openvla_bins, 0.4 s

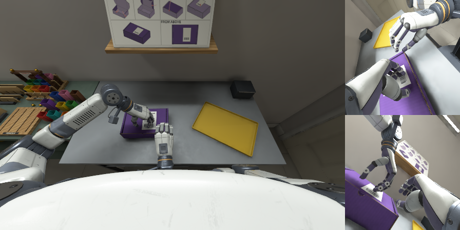R -53 71 560, -2 -43 90, -9 -90 -43, 20, tips 15 29 125, 21 64 126, 4 64 125, -12 65 121, -27 67 109. L -156 54 602, -14 62 78, -98 1 -18, 43, tips 15 -19 125, 21 -74 126, 4 -79 126, -12 -74 121, -28 -77 109. Base. Head 0 57. Camera 1427, 0 -54 -84

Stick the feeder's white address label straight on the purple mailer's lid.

158 119 124 128 128 128 53 128 128 128 128 128 128 128 128 128 128 128 128 128 128 128 128 134 133 128 128 128 109 128 128 128 128 128 128 128 129 128 128 128 128 128 128 128 128 128 128 128 128
